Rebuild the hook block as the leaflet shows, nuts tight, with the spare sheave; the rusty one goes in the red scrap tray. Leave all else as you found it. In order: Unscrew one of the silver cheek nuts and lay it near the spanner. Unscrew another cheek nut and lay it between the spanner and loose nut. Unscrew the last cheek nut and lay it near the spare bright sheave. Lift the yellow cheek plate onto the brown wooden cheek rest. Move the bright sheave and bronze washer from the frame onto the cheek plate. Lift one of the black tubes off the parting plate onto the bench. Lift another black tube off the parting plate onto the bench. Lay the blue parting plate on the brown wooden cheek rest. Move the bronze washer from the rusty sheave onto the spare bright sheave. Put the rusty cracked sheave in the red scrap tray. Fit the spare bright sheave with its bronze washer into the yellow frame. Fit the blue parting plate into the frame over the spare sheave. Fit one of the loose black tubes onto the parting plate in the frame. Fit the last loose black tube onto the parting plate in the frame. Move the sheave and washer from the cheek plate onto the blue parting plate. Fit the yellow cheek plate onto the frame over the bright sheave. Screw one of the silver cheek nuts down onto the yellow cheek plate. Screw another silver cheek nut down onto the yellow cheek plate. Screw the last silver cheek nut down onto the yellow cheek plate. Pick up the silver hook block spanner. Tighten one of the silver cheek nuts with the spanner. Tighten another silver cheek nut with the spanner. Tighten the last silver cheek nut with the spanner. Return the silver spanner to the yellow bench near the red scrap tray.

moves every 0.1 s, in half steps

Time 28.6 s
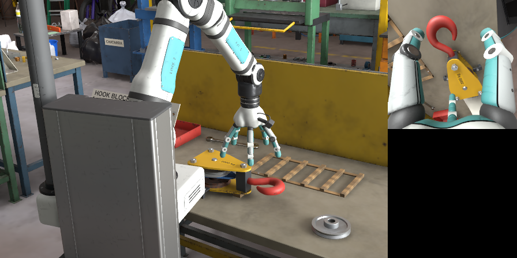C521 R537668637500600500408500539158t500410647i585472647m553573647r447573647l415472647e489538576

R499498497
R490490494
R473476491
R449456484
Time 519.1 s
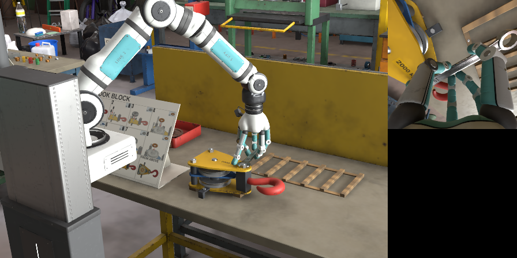C521 R542682663500600500589500455017t500482646i556482649m508513646r489513647l403468642e469554635

R509496493500516500500i494502498l498499499
R512498491500520500500
R513498489500522500500
R514496488500526500500
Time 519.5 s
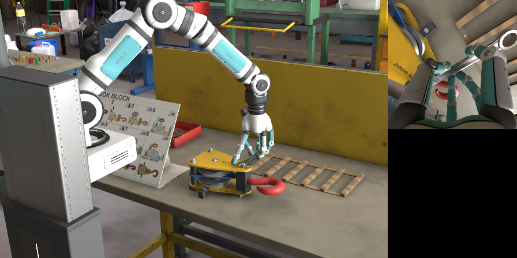C521 R545682661500600500582500443017t500483646i551482647m508513646r489513647l401467641e470555634

R515496486500528500500
R516498484500530500500i496503499l502501501
R516498481500532500500i494506498
R517498480500532500500i493508498
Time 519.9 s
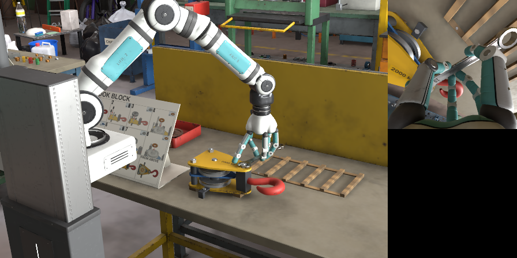C521 R548682658499600500568500427017t500483646i550482647m508513646r489513647l403468642e472556633

R516496477500534500500i493510497
R514496476501534498500i493511497
R513498475501536498500i493513497
R511498474500536500500
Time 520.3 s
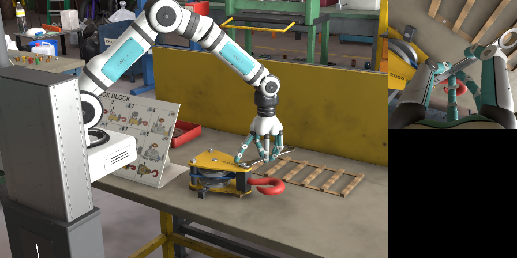C521 R552682654500600500548501413018t500483646i549483646m508514646r489514647l403468642e474557631

R511498474500536500500
R509498473500534500500
R508498472500534500500
R506498471500534500500i500504502
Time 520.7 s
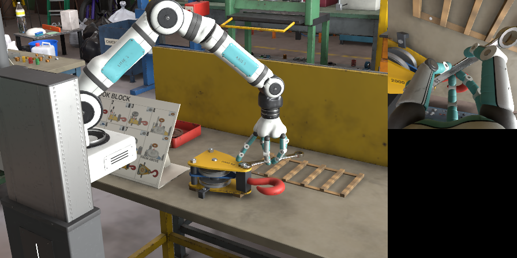C521 R554682649499600500527501404018t500483646i548482646m508514646r489514647l403468642e475558629

R505498473500532500500i500506502
R504498474499530497500i500509502
R502498473499526497500i499514501m499491496
R501496475500524500500i497514499
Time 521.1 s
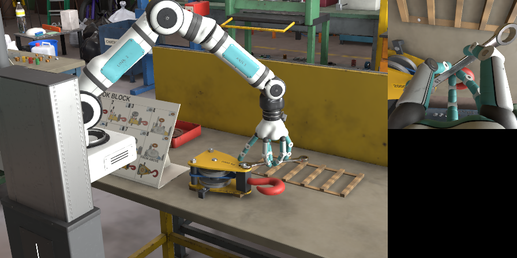C521 R555682646500600501509500400018t500483646i549480648m509513646r490514647l403468642e475558627

R501498479499520502500i496515497
R500498484499514502500
hold
hold
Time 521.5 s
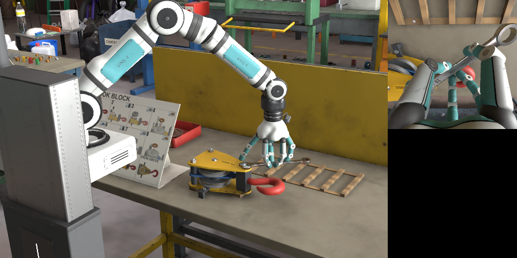C521 R555682643499600501499501400018t500483646i549480647m509513646r490514647l403468642e475558626

hold
R498498487498508499500
R499498483498514499500
R498498480500516500500
R498498480500514500500
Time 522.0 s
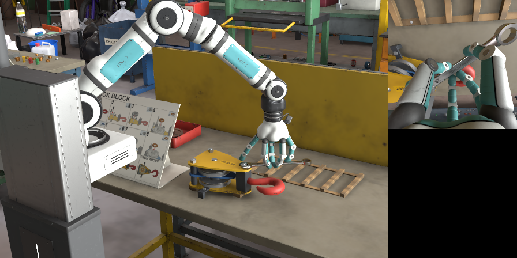C521 R555682642500600501493501400018t500483646i549480647m509513646r490514647l403468642e475558626

R498498485500512500500
hold
hold
R498498487498508499500
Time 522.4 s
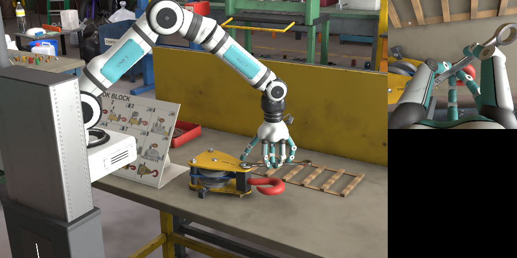C521 R555682641500600501490501401018t500483646i549480647m509513646r490514647l403468642e475557625

R498498485498512499500
R498498485500514500500
R498498485499512502500
R497498486499510502500
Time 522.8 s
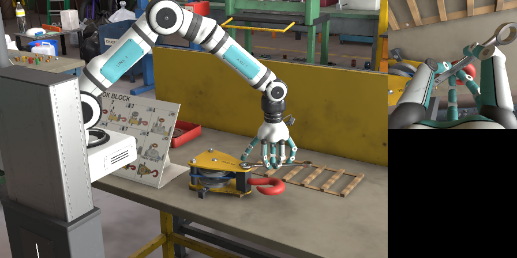C521 R555682640500600501484501401018t500483646i548479647m509513646r490514647l403468642e475557625

hold
R497498489
R497498489498504499500
Rm500491496
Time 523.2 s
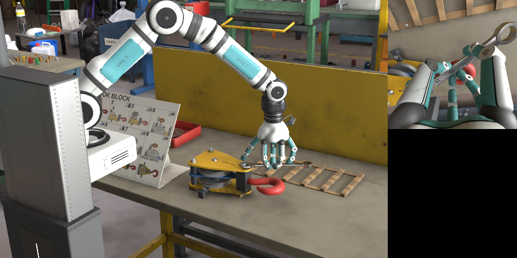C521 R555682640500600501483501401018t500483646i548479647m509513646r490514647l403468642e475557625

hold
hold
R497498486500508500500
R498498485500512500500
R497498482500512500500
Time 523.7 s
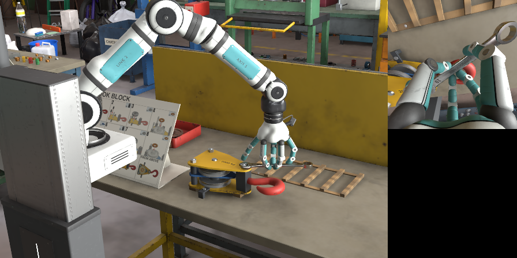C521 R555682639500600501480501402018t500483646i548479647m509512646r490514647l403468642e475557625

R496498484498512499500
hold
R497498489499506502500
hold
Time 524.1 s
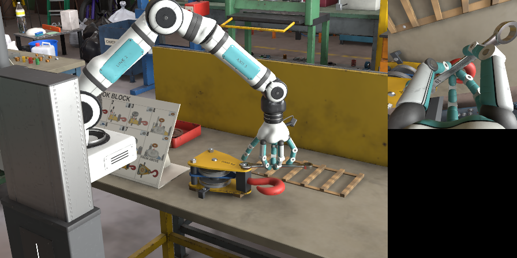C521 R555682639500600501477501403018t500483646i548479647m509512646r490514647l403468642e475557624

hold
R497498486498508499500
R496498484498510499500
R495498481500512500500
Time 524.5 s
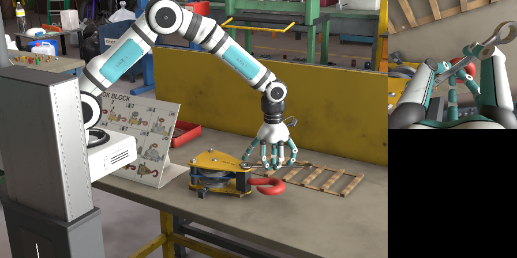C521 R555682638500600501475501403018t500483646i548479647m509512646r490514647l403468642e475557624

R497498482500512500500
R496498484499510502500
hold
hold
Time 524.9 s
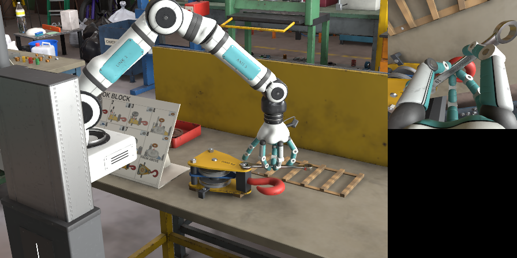C521 R555682638500600501472501404018t500482646i548478647m510512646r490514647l403468642e475557624

R497498486498508499500
R497498486498510499500
R495498485500510500500
R496498484499510502500
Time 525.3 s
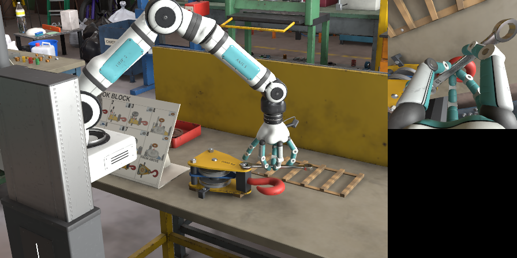C521 R555681637500600501469501405018t500482646i548477647m510512646r490514647l403468642e475557624

hold
hold
hold
R495498485498508499500
R494498483498510499500
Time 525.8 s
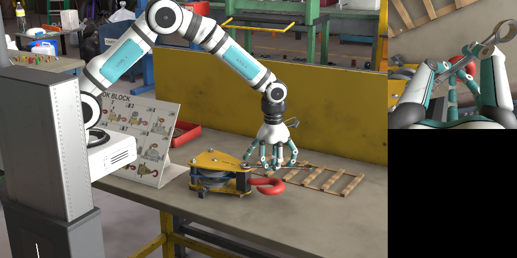C521 R555682637500600501467501406018t500482646i548477647m510512646r490514647l403468642e474557623

R494498483500510500500
R494498483499510502500
hold
hold
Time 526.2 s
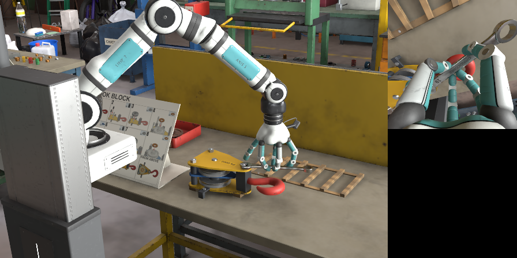C521 R554681636500600501464501407018t500482646i548477647m510512646r490514647l403468642e474556623

hold
R495498485500508500500
R495498485500510500500
R493498484
R495498485497508501500
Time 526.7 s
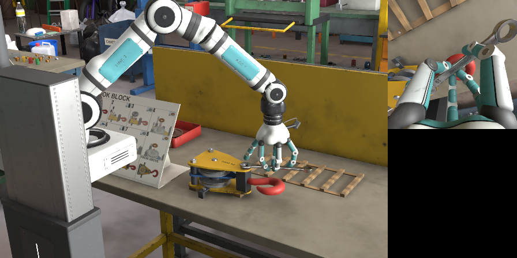C521 R554681635500600501462501408018t500482646i548477647m510512646r490514647l403468642e474556623

R495500485
hold
R494498487500506500500
hold
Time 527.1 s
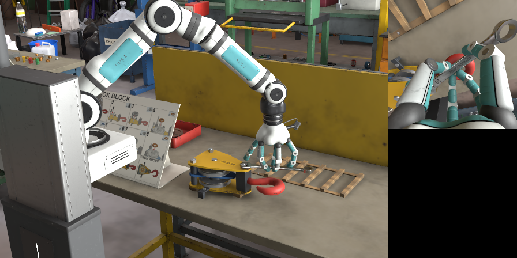C521 R554681635500600501460501408018t500482646i548477647m510512646r490514647l403468642e474556623

hold
hold
R495498485499506502500
R495498485499510502500
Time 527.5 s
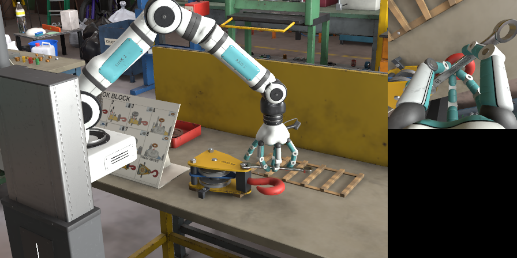C521 R554681635500600501459501409018t500482646i548477647m510512646r490514647l403468642e474556623

R493500484
R493500484497510501500
R493498484
hold
hold
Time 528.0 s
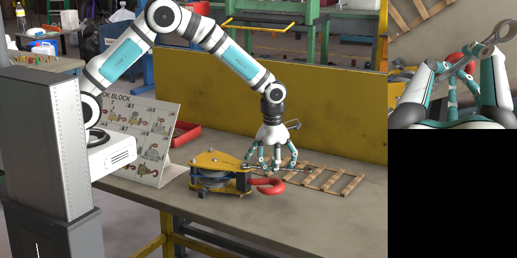C521 R554681634500600500457501410018t500482646i548477647m510512646r490514647l403468642e474556622

R495498485500508500500
R493498484500510500500
R493498484499510502500
R493500484499510502500
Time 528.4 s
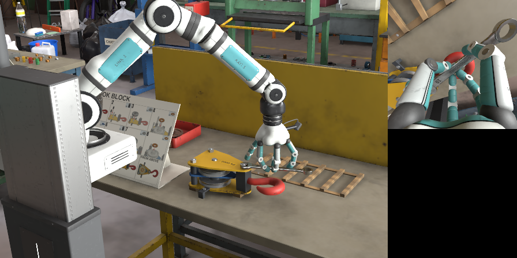C521 R554681634500600501455501411018t500482646i548477647m510512646r490514647l403468642e474556622

R493500484
hold
hold
R493498484497508501500
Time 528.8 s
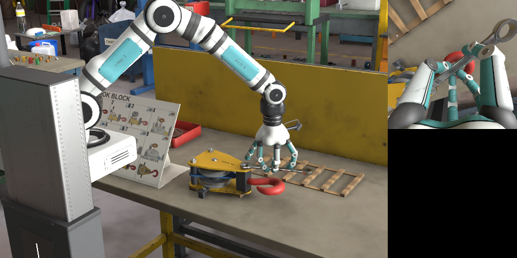C521 R554681634500600501453501411018t500482646i548477647m510512646r490514647l403468642e474556622

R493498484497510501500
R493498484499510502500
R491500483499510502500
hold
